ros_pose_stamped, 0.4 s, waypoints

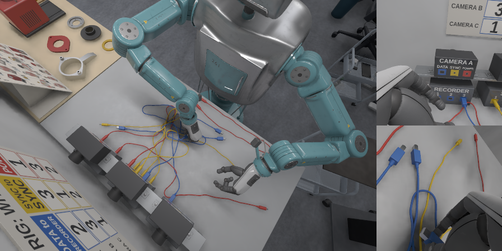R 441 36 37, 11 -31 -94, 26 93 -27, 3, tips 15 34 124, 16 59 125, 6 45 63. L 530 238 169, 24 -66 -71, -94 -34 0, 13, tips 15 -27 124, 15 -66 125, 6 -44 74. Base. Camera 659 174 809, -31 -20 -93, -62 78 4
right_pose: {position: {x: 0.4412, y: 0.0358, z: 0.0371}, orientation: {x: 0.120, y: 0.979, z: -0.149, w: 0.076}}
right_gripper: {position: 0.0032}
right_thumb: {thumb_x: 0.0154, thumb_y: 0.0336, thumb_z: 0.1239}
right_index: {index_x: 0.0159, index_y: 0.0586, index_z: 0.1248}
right_middle: {middle_x: 0.0064, middle_y: 0.0449, middle_z: 0.0627}
left_pose: {position: {x: 0.5298, y: 0.2381, z: 0.1686}, orientation: {x: 0.757, y: -0.530, z: 0.313, w: 0.218}}
left_gripper: {position: 0.0128}
left_thumb: {thumb_x: 0.0150, thumb_y: -0.0271, thumb_z: 0.1241}
left_index: {index_x: 0.0154, index_y: -0.0661, index_z: 0.1255}
left_middle: {middle_x: 0.0064, middle_y: -0.0438, middle_z: 0.0743}
base: {forward: 0.0000, left: 0.0000, turn_left: 0.000}

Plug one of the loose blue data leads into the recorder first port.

right_pose: {position: {x: 0.4419, y: 0.0356, z: 0.0496}, orientation: {x: 0.119, y: 0.979, z: -0.150, w: 0.076}}
right_gripper: {position: 0.0000}
right_thumb: {thumb_x: 0.0168, thumb_y: 0.0429, thumb_z: 0.1210}
right_index: {index_x: 0.0172, index_y: 0.0507, index_z: 0.1223}
right_middle: {middle_x: 0.0064, middle_y: 0.0448, middle_z: 0.0629}
left_pose: {position: {x: 0.5300, y: 0.2381, z: 0.1683}, orientation: {x: 0.757, y: -0.530, z: 0.313, w: 0.218}}
left_gripper: {position: 0.0121}
left_thumb: {thumb_x: 0.0145, thumb_y: -0.0272, thumb_z: 0.1244}
left_index: {index_x: 0.0157, index_y: -0.0659, index_z: 0.1256}
left_middle: {middle_x: 0.0058, middle_y: -0.0437, middle_z: 0.0741}
base: {forward: 0.0001, left: -0.0002, turn_left: -0.001}
